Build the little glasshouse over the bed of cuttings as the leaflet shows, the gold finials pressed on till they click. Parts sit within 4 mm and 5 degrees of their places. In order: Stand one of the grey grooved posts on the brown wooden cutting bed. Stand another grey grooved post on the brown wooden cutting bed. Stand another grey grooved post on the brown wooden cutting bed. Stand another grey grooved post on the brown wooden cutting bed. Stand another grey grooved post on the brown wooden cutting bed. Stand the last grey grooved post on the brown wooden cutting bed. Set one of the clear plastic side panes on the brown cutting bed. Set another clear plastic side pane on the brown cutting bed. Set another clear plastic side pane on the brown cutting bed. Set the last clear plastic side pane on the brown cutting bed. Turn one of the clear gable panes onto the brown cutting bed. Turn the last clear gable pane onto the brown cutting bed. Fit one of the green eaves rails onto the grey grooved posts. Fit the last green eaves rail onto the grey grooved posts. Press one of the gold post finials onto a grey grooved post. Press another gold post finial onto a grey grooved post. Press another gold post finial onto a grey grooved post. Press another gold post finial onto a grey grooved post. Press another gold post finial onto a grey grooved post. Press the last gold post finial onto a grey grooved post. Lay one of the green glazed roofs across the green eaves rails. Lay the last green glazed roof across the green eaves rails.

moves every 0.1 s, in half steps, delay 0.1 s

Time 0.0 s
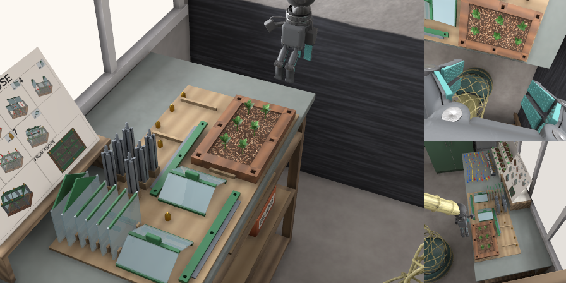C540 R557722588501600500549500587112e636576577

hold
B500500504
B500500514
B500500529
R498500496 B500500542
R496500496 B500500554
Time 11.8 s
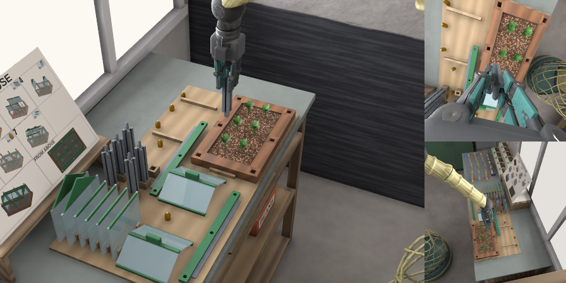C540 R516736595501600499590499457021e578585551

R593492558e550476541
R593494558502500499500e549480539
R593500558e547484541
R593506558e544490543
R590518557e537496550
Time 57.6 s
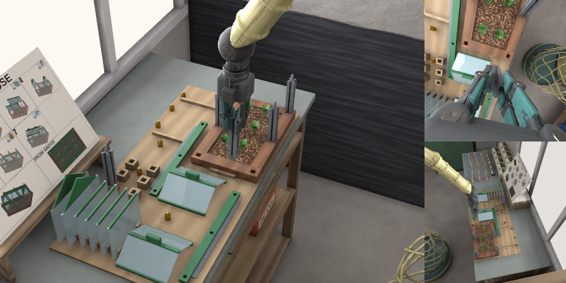C540 R520740552501600499591499458021e579583521

R559554513
R532552507
R511542502
R503522501
R502506499
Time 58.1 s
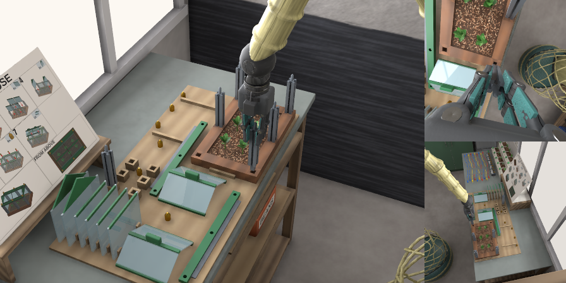C540 R531752554502600499590498457021e576585530

hold
hold
R498500501
R498504501504500499500
R500508500509498499500
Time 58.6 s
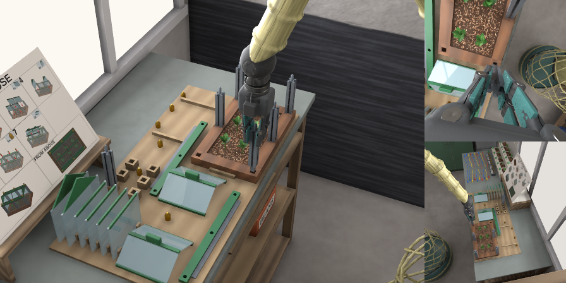C540 R531752554502600499590498457021e575586530

R499510498
R499510498
R501510502
R501510502
R500508500
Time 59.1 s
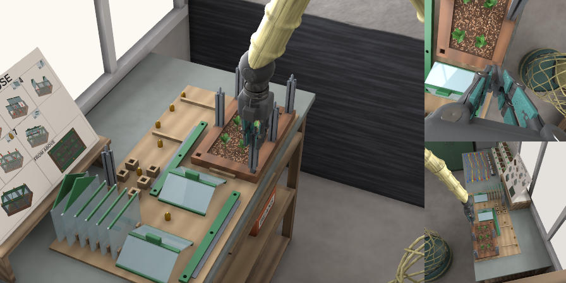C540 R531755554503600502591499458021e572588526

R499510498
R500510500
R500510500
R500510500
R500510500
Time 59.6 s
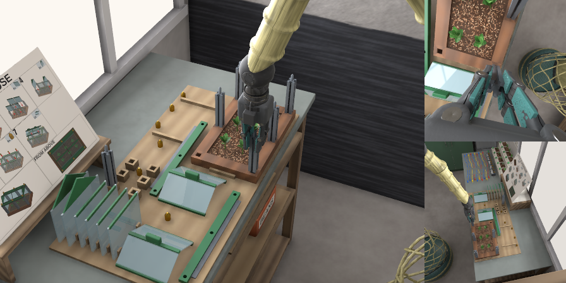C540 R531758554503600503591499458021e570590527

R500510500
R500508500
hold
R500500500
hold
hold
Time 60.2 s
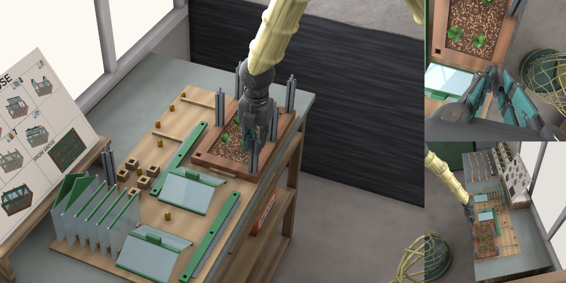C540 R531759554503600503591499458021e569591527

hold
hold
hold
R499500498500500500515
hold
R500500500
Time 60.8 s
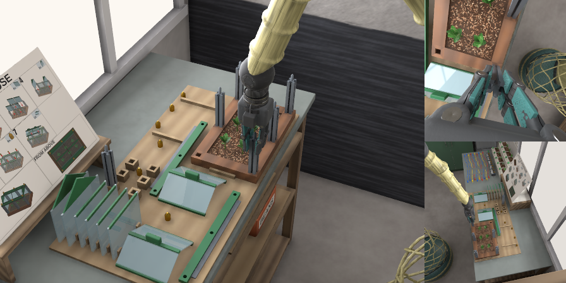C540 R530759554503600503591499458026e569591528

hold
hold
hold
R500480500
R500458500
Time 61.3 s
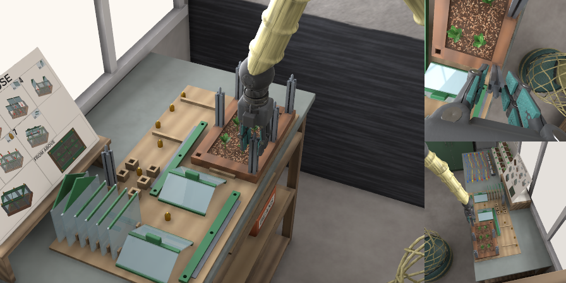C540 R530759554503600503591499458036e569591528

R502430499
R498412497
R479414495
R458428495
R425452493
